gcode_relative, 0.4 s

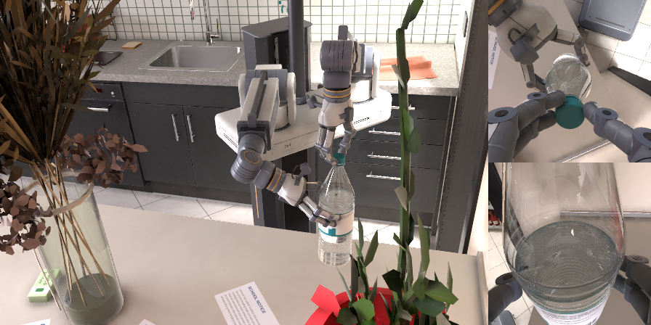R 524 -256 165, 53 69 -49, 79 -61 0, 77, tips 0 -49 146, 12 46 146, -12 46 147. L 524 -249 320, -1 1 -100, -23 97 1, 21, tips 0 22 145, 12 -12 146, -12 -19 146. Camera 1329 -844 918, -78 35 -52, 45 89 -9

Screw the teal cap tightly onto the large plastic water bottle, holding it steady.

T1 G91 G1 X0.0 Y0.0 Z0.0 A0.0 B0.0 C0.0 S62.9
T2 G91 G1 X0.9 Y0.6 Z0.0 A0.0 B0.0 C0.0 S22.2
T2 M100 (thumb) 0.0 13.0 4.0
T2 M100 (index) 0.0 -7.2 1.4
T2 M100 (middle) 0.0 -12.3 3.2
